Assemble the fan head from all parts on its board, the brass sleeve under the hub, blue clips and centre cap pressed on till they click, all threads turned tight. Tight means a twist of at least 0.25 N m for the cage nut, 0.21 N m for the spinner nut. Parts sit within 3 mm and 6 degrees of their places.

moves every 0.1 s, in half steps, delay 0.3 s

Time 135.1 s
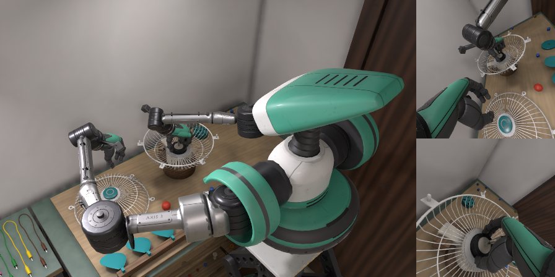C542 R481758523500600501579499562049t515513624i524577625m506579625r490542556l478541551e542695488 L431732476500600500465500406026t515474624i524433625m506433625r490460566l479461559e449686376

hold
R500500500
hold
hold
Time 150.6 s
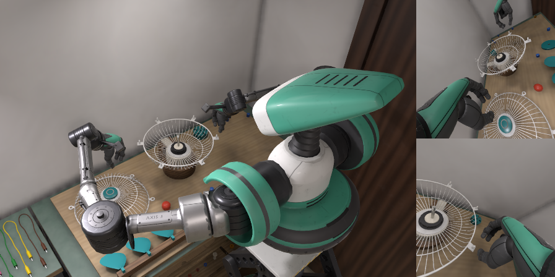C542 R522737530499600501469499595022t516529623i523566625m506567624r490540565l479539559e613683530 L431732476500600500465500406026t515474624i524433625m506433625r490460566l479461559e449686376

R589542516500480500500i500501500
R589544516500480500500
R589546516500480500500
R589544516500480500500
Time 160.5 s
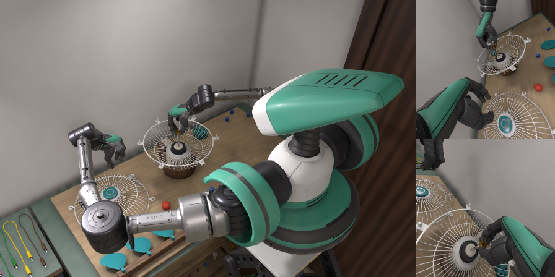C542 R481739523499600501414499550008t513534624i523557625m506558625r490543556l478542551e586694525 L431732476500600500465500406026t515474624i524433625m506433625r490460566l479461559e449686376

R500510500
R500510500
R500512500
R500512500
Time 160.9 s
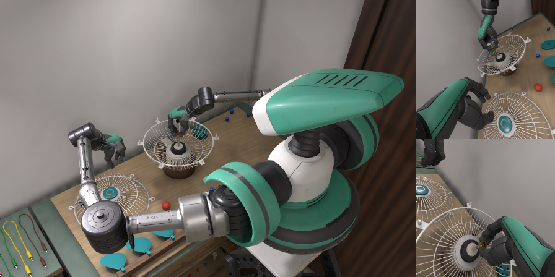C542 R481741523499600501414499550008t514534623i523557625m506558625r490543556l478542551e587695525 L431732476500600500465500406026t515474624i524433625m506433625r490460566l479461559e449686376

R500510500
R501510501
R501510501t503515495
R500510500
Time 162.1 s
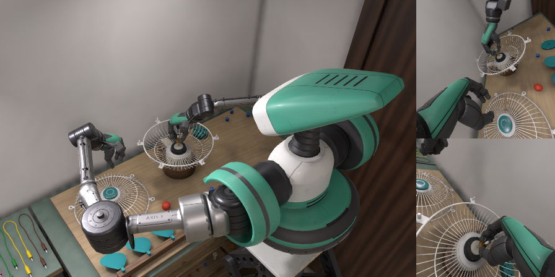C542 R481749523499600501414499550008t515534623i523557625m506557625r490543556l478542551e587699524 L431732476500600500465500406026t515474624i524433625m506433625r490460566l479461559e449686376

R500512500
R500512500
R500512500
R500510500
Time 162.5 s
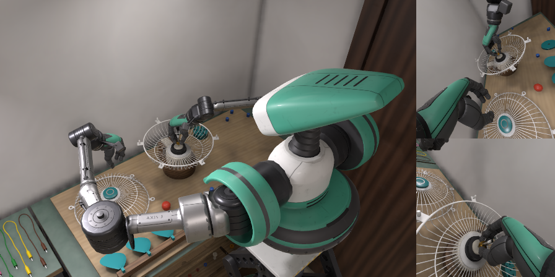C542 R481751523499600501414499550008t515533624i523557625m506557625r490543556l478542551e587700524 L431732476500600500465500406026t515474624i524433625m506433625r490460566l479461559e449686376

R500510500
R500510500
R500508500
hold
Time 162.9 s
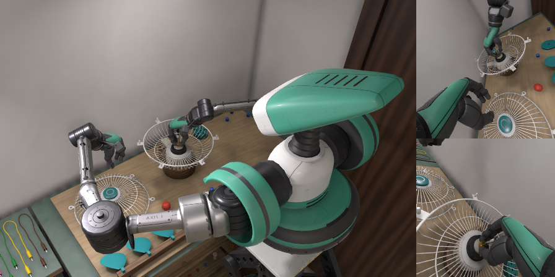C542 R481753523499600501414499550008t515534624i523557625m506557625r490543556l478542551e587701524 L431732476500600500465500406026t515474624i524433625m506433625r490460566l479461559e449686376

R500500500
hold
hold
hold
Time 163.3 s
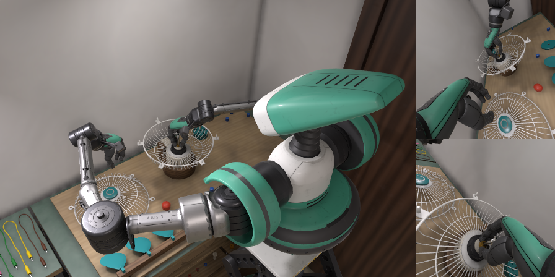C542 R481754523499600501414499550008t515533624i523556625m506557625r490543556l478542551e587701523 L431732476500600500465500406026t515474624i524433625m506433625r490460566l479461559e449686376

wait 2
Rt500508498i499495498m500497499
Rt500501500i500500501m500499500
R500498500t500499500i500501500m500501500
Rt500499500i500502500m500502500
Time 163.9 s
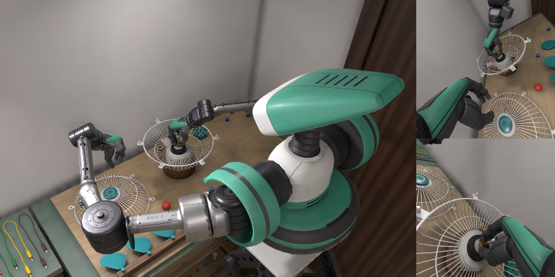C542 R481754523499600501414499550008t515533624i523556625m506557625r490543556l478542551e587701523 L431732476500600500465500406026t515474624i524433625m506433625r490460566l479461559e449686376

R500500500t500498499i500502499m500503499
Rt500498500i500503500m500503500
Rt500491500i500512500m500510500r500498503l501498502
Rt500486501i500516500m500515501r500497504l500499502
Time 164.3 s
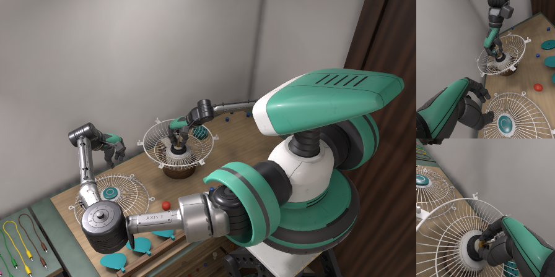C542 R481754523499600501414499550012t515531624i524558626m506558625r490543556l478542551e587701523 L431732476500600500465500406026t515474624i524433625m506433625r490460566l479461559e449686376

Rt501482500i500518499m500518500r500499505l501498505
Rt501482500i500518500m500518500r500499503l500499503
Rt500482500i500518500m500518500l501498504
Rt500485500i500515500m500515500r500500502
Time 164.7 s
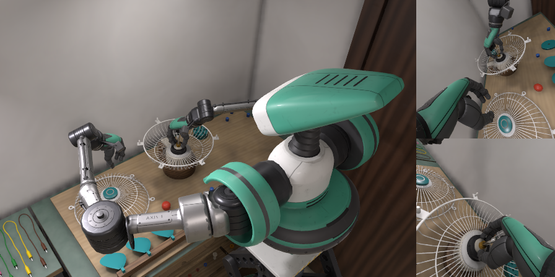C542 R481754523499600501414499550029t514524624i524569626m506568625r490541558l478541552e587701523 L431732476500600500465500406026t515474624i524433625m506433625r490460566l479461559e449686376

Rt500492500r500500502l501499503
Rl500500502
Rr500500502
Rr500500502l500500501
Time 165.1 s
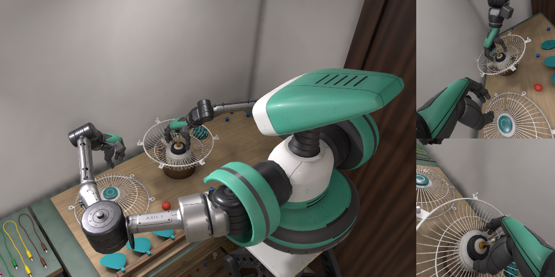C542 R481754523499600501414499550073t515502624i524591626m506590626r490540562l479539557e587701523 L431732476500600500465500406026t515474624i524433625m506433625r490460566l479461559e449686376

hold
Rr500500502
R501498501l500501501
hold
R500498500
R500498500
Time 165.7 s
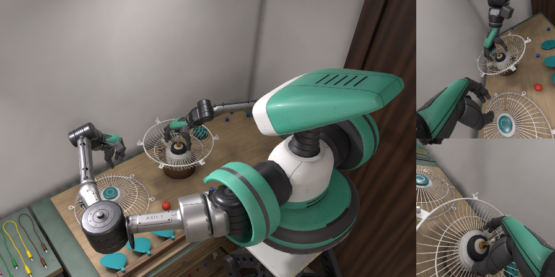C542 R481754523499600501414499550080t515499624i524594625m506594625r490540566l479538559e587701523 L431732476500600500465500406026t515474624i524433625m506433625r490460566l479461559e449686376

R500488500
R500472500
R501454504
R504440510
R513436530501498499500
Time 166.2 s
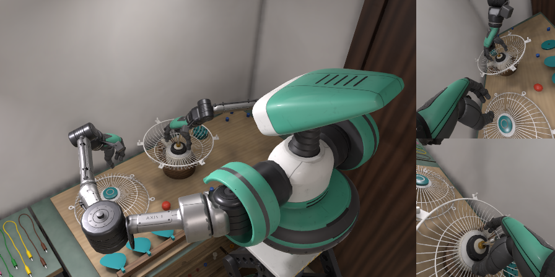C542 R481753523499600501414499550080t515499624i524594625m506594625r490540566l479539560e587701524 L431732476500600500465500406026t515474624i524433625m506433625r490460566l479461559e449686376

R524440555500496497500
R531454576499494499500
R535470586499494501500e538478513
R538492589500494500500
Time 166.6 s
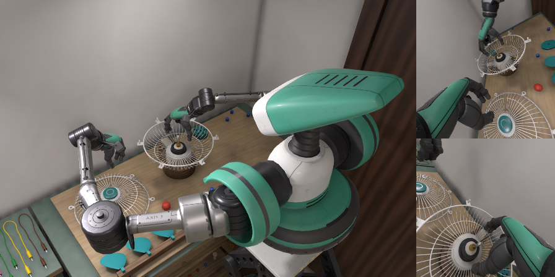C542 R482741526500600501413499550080t515499624i524594625m506594625r490540566l479539560e588696525 L431732476500600500465500406026t515474624i524433625m506433625r490460566l479461559e449686376

R537510591500494500500
R533534583500494500500
R530556575500494500500
R525572562500494500500
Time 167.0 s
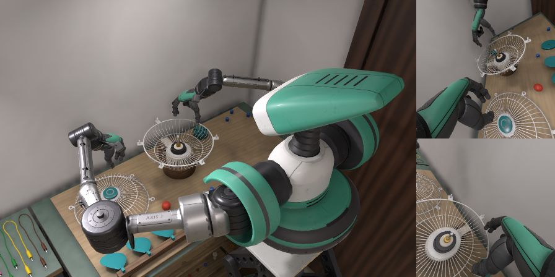C542 R489735543500600501411500546080t515499624i524594625m506594625r490540566l479539560e596692528 L431732476500600500465500406026t515474624i524433625m506433625r490460566l479461559e449686376

R521580552500494500500
R520586545500494500500
R518588544501494501500
R518586544501496501500e484526490
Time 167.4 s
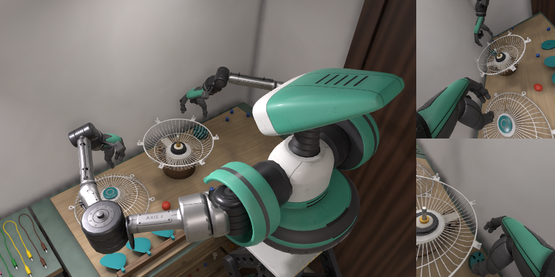C542 R496746560501600500409501542080t515499624i524594625m506594625r490540566l479539560e599696527 L431732476500600500465500406026t515474624i524433625m506433625r490460566l479461559e449686376

R517582542500496500500e477524489
R513568535500496500500e475524486
R511552525501496501500e479520490
R507528516
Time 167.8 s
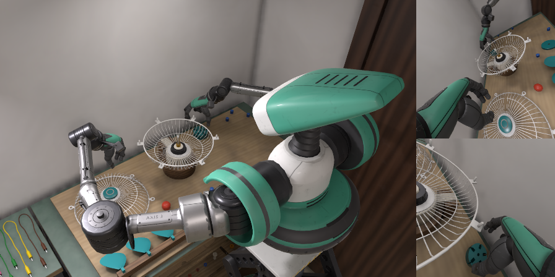C542 R500764569501600500407501538080t515499624i524594625m506594625r490540566l479539560e597702525 L431732476500600500465500406026t515474624i524433625m506433625r490460566l479461559e449686376

hold
R500502500
hold
hold
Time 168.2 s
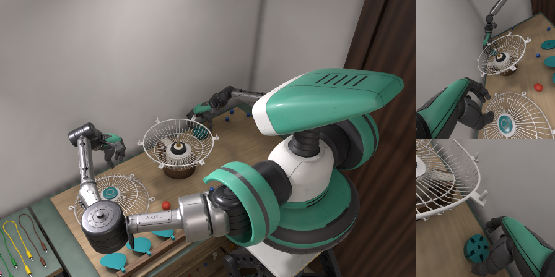C542 R502776575500600500406500535080t515499624i524594625m506594625r490540566l479539560e593706523 L431732476500600500465500406026t515474624i524433625m506433625r490460566l479461559e449686376

R503512500
R504526499
R504532499
R501528499
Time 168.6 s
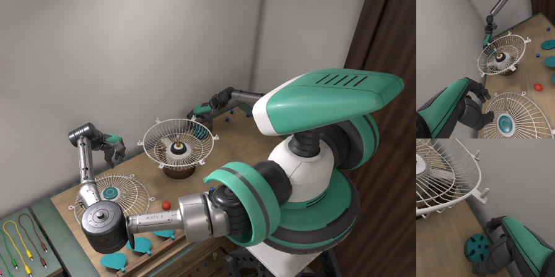C542 R502777575500600500406500535080t515499624i524594625m506594625r490540566l479539560e592706523 L431732476500600500465500406026t515474624i524433625m506433625r490460566l479461559e449686376

hold
R500504500
hold
hold
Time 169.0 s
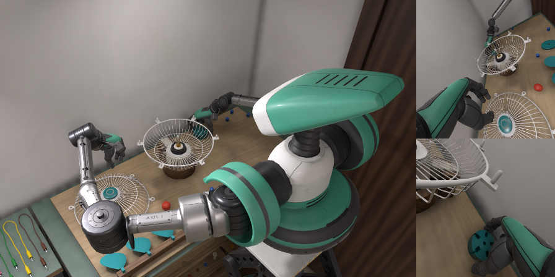C542 R503783575500600500406500535080t515499624i524594625m506594625r490540566l479539560e591709521 L431732476500600500465500406026t515474624i524433625m506433625r490460566l479461559e449686376

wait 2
Rt500506500i500495500m500495500
hold
Rt500506500i500495500m500495500
Rt500505500i500495500m500495500
Rt500505500i500495500m500495500
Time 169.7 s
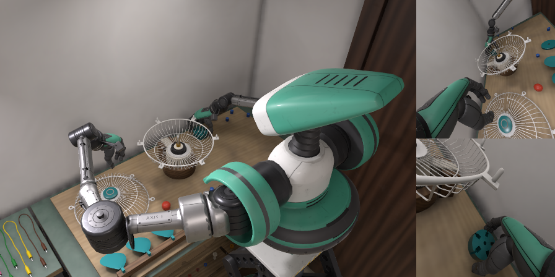C542 R503783575500600500406500535075t515502624i524592625m506592625r490540566l479539560e591709521 L431732476500600500465500406026t515474624i524433625m506433625r490460566l479461559e449686376

Rt500505500i500495500m500495500
Rt499500500i500499500m500495500
Rt500505500i500498500m500498500r500500499l500500499
Rt501514499i499494500m500495499r500500497l500500497
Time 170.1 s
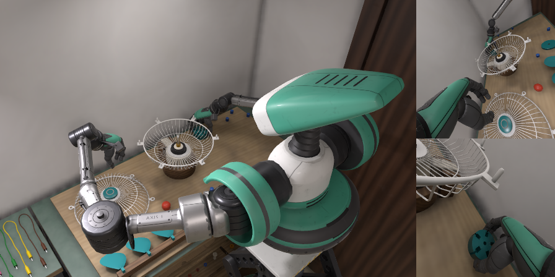C542 R503783575500600500406500535064t515507624i524586625m506586625r490540566l479539560e591709521 L431732476500600500465500406026t515474624i524433625m506433625r490460566l479461559e449686376

Rt501523498i499490500m500492499
Rt501523498i499489500m500490498r500500497l501500497
Rt501524497i499487499m500488498r500500497l501501498
Rl501501498
Rr499500497l500500498
Rr499500497l500500498
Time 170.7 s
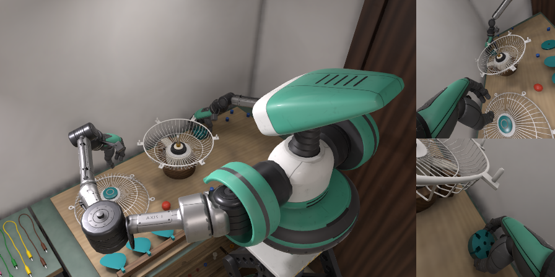C542 R503783575500600500406500535061t515509624i524586625m506585625r491540562l479540556e591709521 L431732476500600500465500406026t515474624i524433625m506433625r490460566l479461559e449686376

R500494500
R500486500r500501497l500501498
R500484500
R501490499
R501496499r500501499l500501498
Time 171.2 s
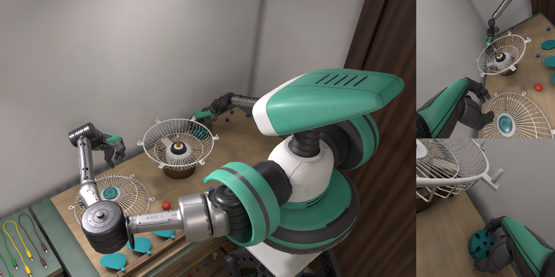C542 R503782575500600500406500535061t515509624i524585625m506585625r490540559l479540554e591709521 L431732476500600500465500406026t515474624i524433625m506433625r490460566l479461559e449686376

hold
hold
R500496500r500501499 L500500500
R500488500e496506490 L500502500e501494501
R500476500e493508482 Le503486500
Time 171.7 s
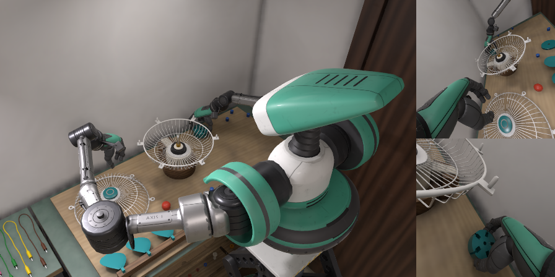C542 R503781575500600500406500535061t515509624i524585625m506585625r490542557l478542551e592708522 L431732476500600500465500406026t515474624i524433625m506433625r490460566l479461559e449686376

R500468500e490498479 Le503478500
R501468499e489488480 Le504476501
R500466500e489482480 Le504474501
R500468500e487482482 L501500499e504474501
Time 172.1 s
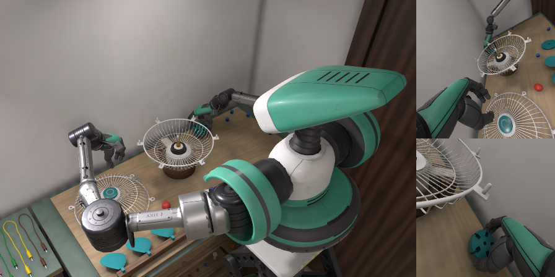C542 R503777575500600500406500535061t515509624i524585625m506585625r490542556l478542551e591709520 L431732476500600500465500406026t515474624i524433625m506433625r490460566l479461559e450684376

R500474500e487486482 Le504478501
R500480500e489490486 L500500500e501484501
R500490500e490500487 L500498500e501492501
Re494506492
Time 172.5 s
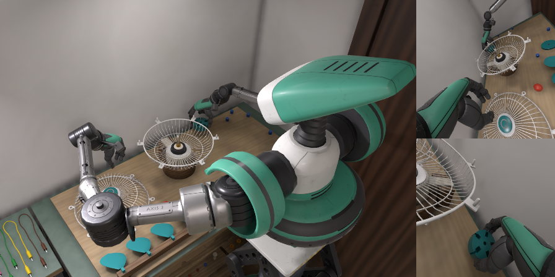C542 R503770575500600500406500535061t515509624i524585625m506585625r490542556l478542551e589706516 L431732476500600500465500406026t515474624i524433625m506433625r490460566l479461559e450679377

hold
hold
L500498500
hold
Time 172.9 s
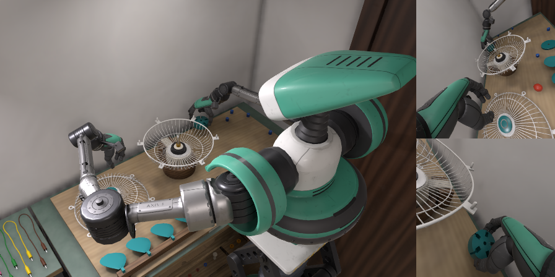C542 R503769575500600500406500535061t515509624i524585625m506585625r490542556l478542551e587705513 L431732476500600500465500406026t515474624i524433625m506433625r490460566l479461559e451677377

R501486499
R501466499500496500500
R501440499500494500500
R500414500500492500500
R500400497500490500500
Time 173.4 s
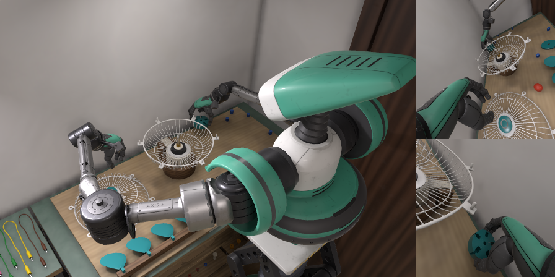C542 R503768575500600500406500535061t515509624i524585625m506585625r490542556l478542551e587705513 L431732476500600500465500406026t515474624i524433625m506433625r490460566l479461559e451677377

R496396490500488500500
R490404473500488500500
R480416452500486500500
R472440429499486499500
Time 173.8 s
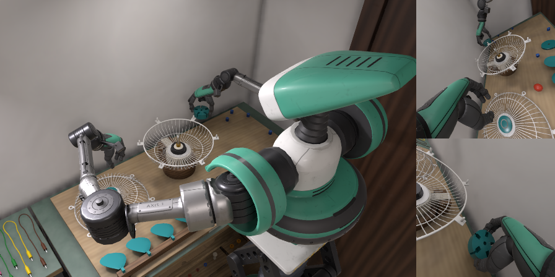C542 R503751575500600500405500530061t515509624i524585625m506585625r490542556l478542551e591702516 L431732476500600500465500406026t515474624i524433625m506433625r490460566l479461559e451677377

R465464414499488499500
R460486404499488499500
R460496401500488500500
R462500402499490501500
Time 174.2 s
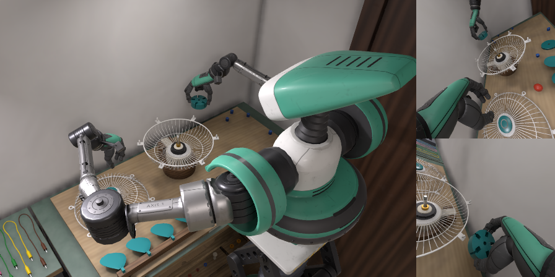C542 R499734566500600501402500521061t515509624i524585625m506585625r490542556l478542551e592700518 L431732476500600500465500406026t515474624i524433625m506433625r490460566l479461559e451677377

R462500402499490501500
R462500405499490499500
R460498407499490499500
R467504422499492501500
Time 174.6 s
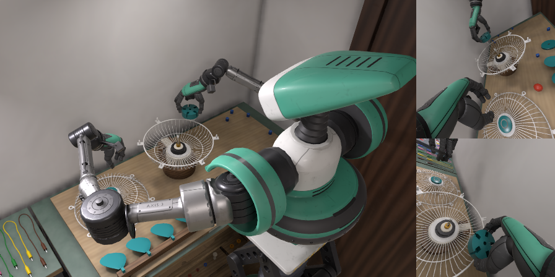C542 R490732545500600501401500513061t515509624i524585625m506585625r490542556l478542551e591704516 L431732476500600500465500406026t515474624i524433625m506433625r490460566l479461559e451677377

R479514450500494500500
R490516476
R499508493
R501502499499500501500
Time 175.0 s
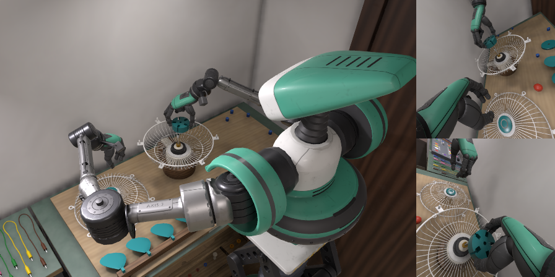C542 R482733526500600500400500506061t515509624i524585625m506585625r490542556l478542551e586707512 L431732476500600500465500406026t515474624i524433625m506433625r490460566l479461559e451677377

hold
R500498500
R500500500
R500504500
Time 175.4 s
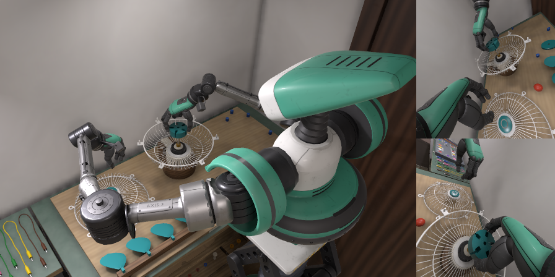C542 R481735523500600500400500504061t515509624i524585625m506585625r490542556l478542551e585708511 L431732476500600500465500406026t515474624i524433625m506433625r490460566l479461559e451677377

R501510501
R501510501
R500510500
R500510500
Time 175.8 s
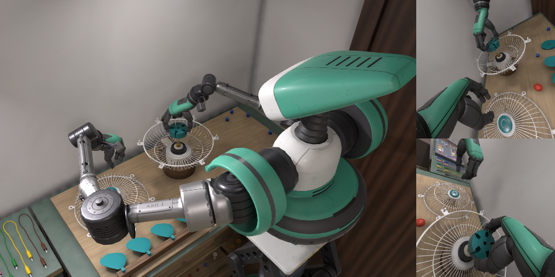C542 R481736523500600500400500504061t515509624i524585625m506585625r490542556l478542551e585708511 L431732476500600500465500406026t515474624i524433625m506433625r490460566l479461559e451677377

R500510500
R500510500
R501510499
R501510499
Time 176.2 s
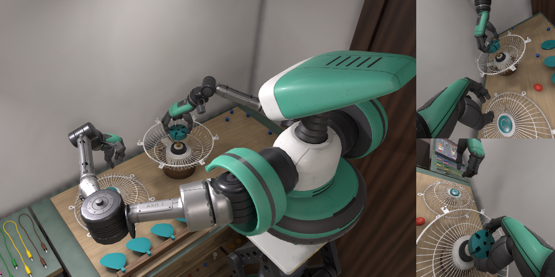C542 R481738523500600500400500504061t515509624i524585625m506585625r490542556l478542551e586709510 L431732476500600500465500406026t515474624i524433625m506433625r490460566l479461559e451677377

R500510500
R500510500
R500510500
R500510500
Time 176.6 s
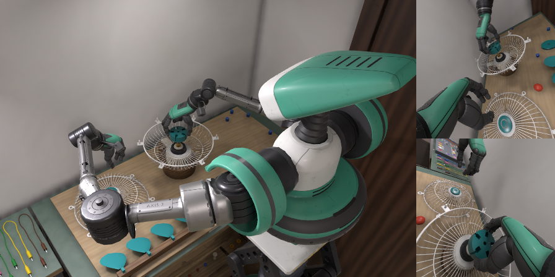C542 R481741523500600500400500504061t515509624i524585625m506585625r490542556l478542551e586710510 L431732476500600500465500406026t515474624i524433625m506433625r490460566l479461559e451677377

R500510500
R500510500
R500510500
R500510500e506498503
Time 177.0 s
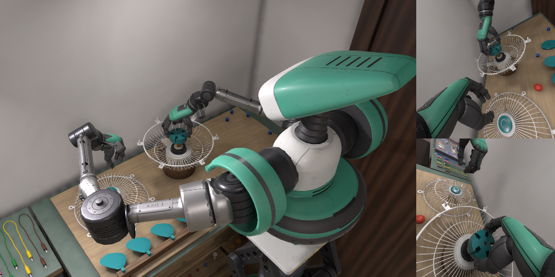C542 R481743523500600500400500504061t515509624i524585625m506585625r490542556l478542551e586710509 L431732476500600500465500406026t515474624i524433625m506433625r490460566l479461559e451677377

R500510500
R500510500
R501510499
R500510500
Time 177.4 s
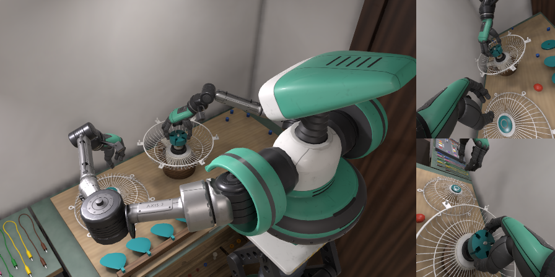C542 R481745523500600500400500504061t515509624i524585625m506585625r490542556l478542551e586711509 L431732476500600500465500406026t515474624i524433625m506433625r490460566l479461559e451677377

R501510501
R500510500
R500510500501500501500
R500510500
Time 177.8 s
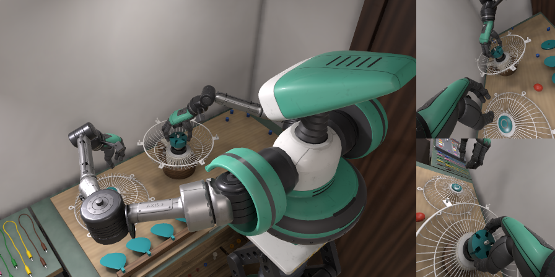C542 R481748523500600500400500504061t515509624i524585625m506585625r490542556l478542551e587711509 L431732476500600500465500406026t515474624i524433625m506433625r490460566l479461559e451677377

R500508500
R500500500
hold
hold
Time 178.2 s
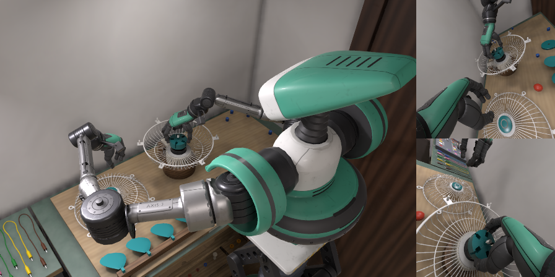C542 R481750523499600500400499504061t515509624i524585625m506584625r490542556l478542551e587712508 L431732476500600500465500406026t515474624i524433625m506433625r490460566l479461559e451677377

Rt503524497
hold
hold
Rt501523497i500489499m500490498 L503500500i500501500
